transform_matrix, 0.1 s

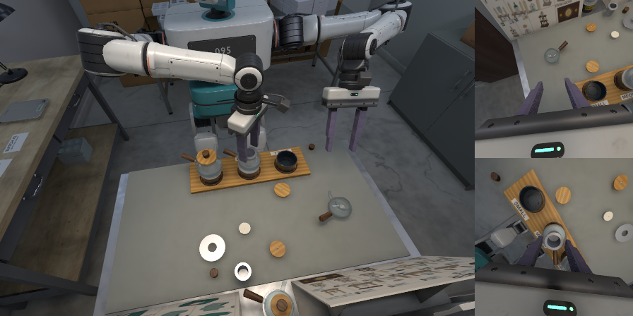R 395 39 133, 0 0 -100, 78 -62 0, 58. L 441 302 150, 46 -7 -88, -14 -99 0, 57. Base. Camera 815 -30 648, -61 5 -79, 13 99 -4
right matrix: 0.623 0.783 0.000 0.395 0.783 -0.623 0.000 0.039 0.000 0.000 -1.000 0.133; gripper: 0.058
left matrix: 0.875 -0.144 0.462 0.441 -0.127 -0.990 -0.069 0.302 0.467 0.002 -0.884 0.150; gripper: 0.057
base: 0.000 0.000 0.000

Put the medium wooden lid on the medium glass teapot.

right matrix: 0.623 0.782 -0.001 0.396 0.782 -0.623 0.000 0.039 0.000 -0.001 -1.000 0.139
